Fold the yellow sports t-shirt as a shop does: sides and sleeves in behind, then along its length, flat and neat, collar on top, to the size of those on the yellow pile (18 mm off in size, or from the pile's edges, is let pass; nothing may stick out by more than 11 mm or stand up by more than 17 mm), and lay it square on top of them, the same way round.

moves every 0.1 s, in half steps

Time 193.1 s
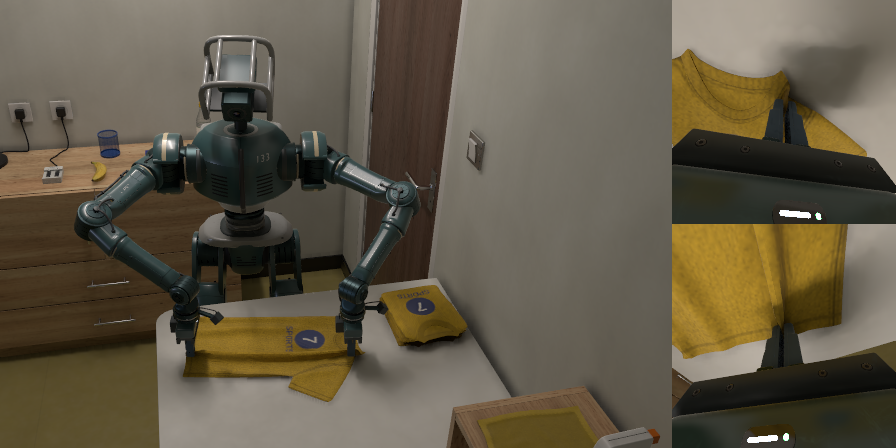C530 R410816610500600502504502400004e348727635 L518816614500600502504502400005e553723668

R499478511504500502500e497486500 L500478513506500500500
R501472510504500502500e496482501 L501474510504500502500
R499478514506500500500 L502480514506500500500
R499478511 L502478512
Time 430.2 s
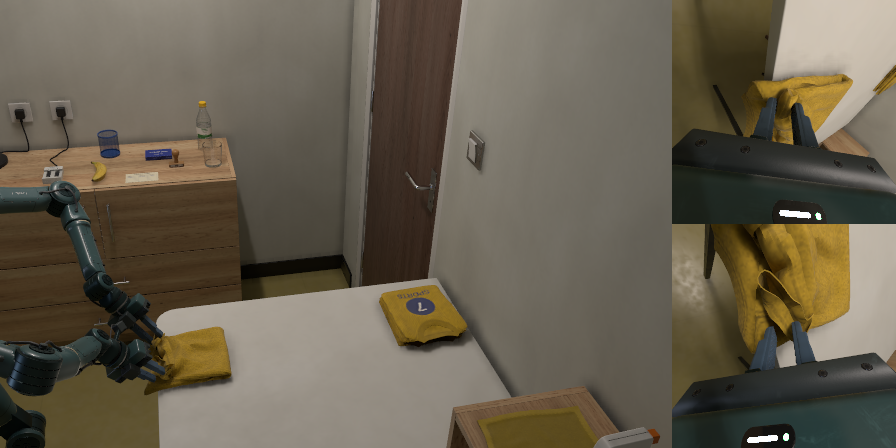C530 R393812585555576536575437518022e360731501 L385812619565576493575437519022e312736678

R497492500 L496494498
R496492498500500500508 L494494500500500500508
R492492496498500501500 L492492499501500502500
R486492496498500504505e504486499 L487490498500500503505e503486503
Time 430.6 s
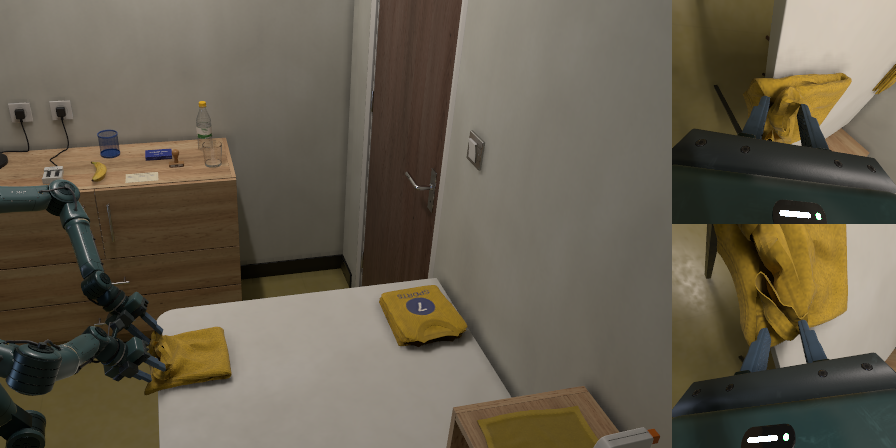C530 R392810584554576536576437519039e360730500 L383810619565576494576437519039e311735679

R481490496e503484497 L481488496498500504500
R478486495498500504506 L478488495500500506506
R481484496500500506500 L481484496500500506500
R486482496498500507500 L486482496498500507500
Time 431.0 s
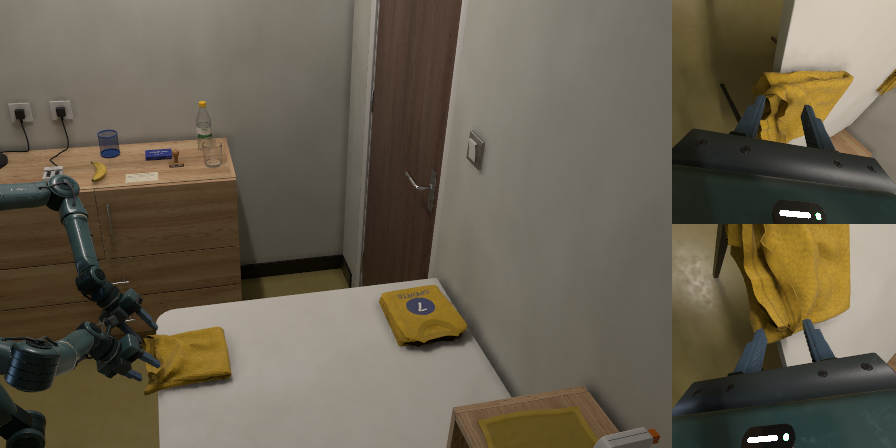C530 R387807583551578535578441519050e361726499 L379807617561579493578441520050e311732680

R494478500496500511500 L494480500496500511500
R501476502496500517500 L500476500496500517500
R504470502497500521500 L506470500495498522500
R507464502495500522500 L507464499495500522500
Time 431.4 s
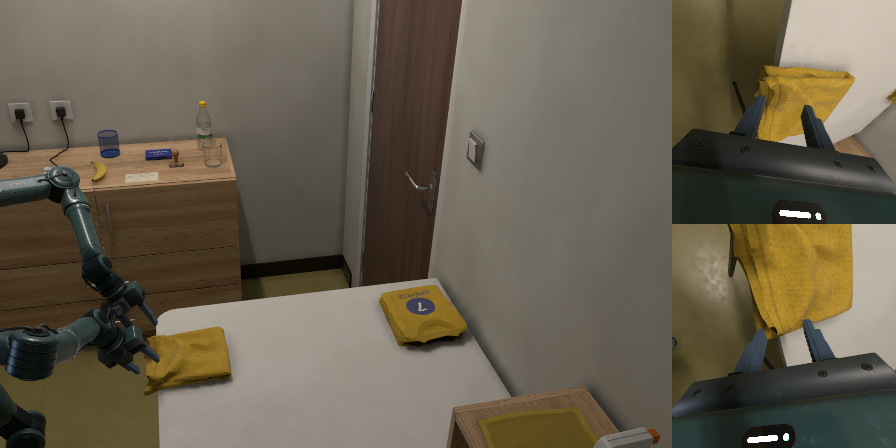C530 R387802583543584533584450521050e362720499 L379802618553585491584450521050e313725681

R510460502495500522500 L510460502494500521500
R511460507496500519500 L511462504494500521500
R508474504498500513500e502470512 L510476502
L503490500500500506500
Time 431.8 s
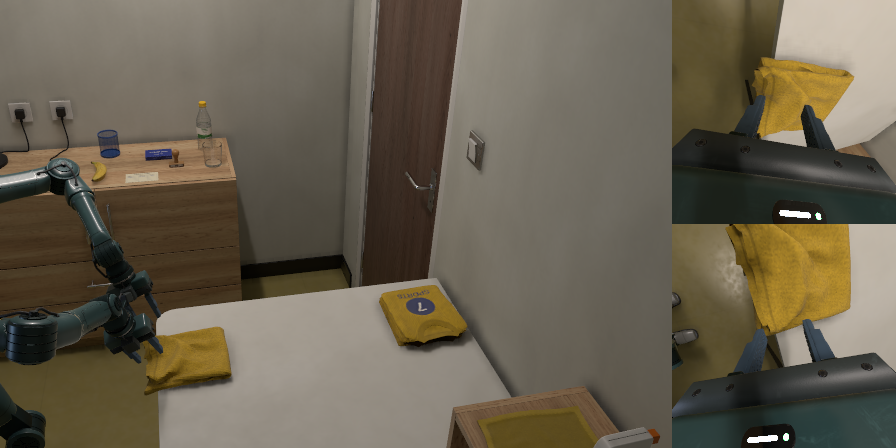C530 R389794584531590530590462522050e362711501 L381795618541590487590462522050e315719680

L500500500
hold
L500500500
hold
Re499502498 Le500500500
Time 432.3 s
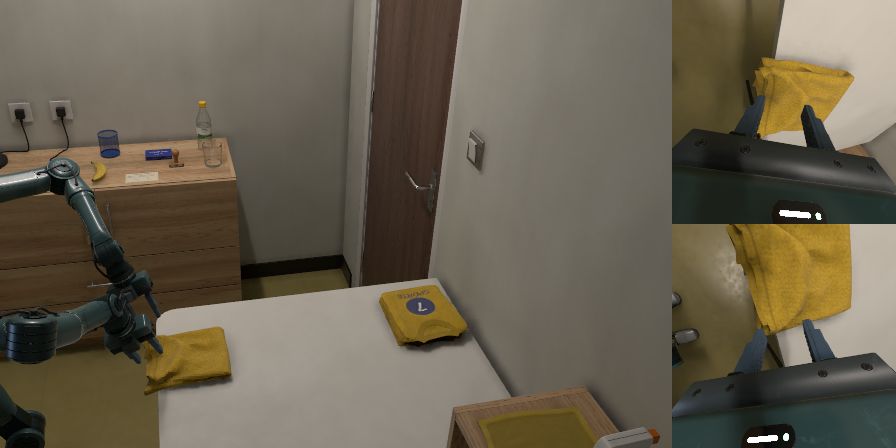C530 R389795584531590530590462522050e362711501 L381795618540591488590463522050e315718680

Re499504498 Le500502500
R500498500e499504498 Le500504500
Re500504497 Le500504503
Re500506497 Le498506504
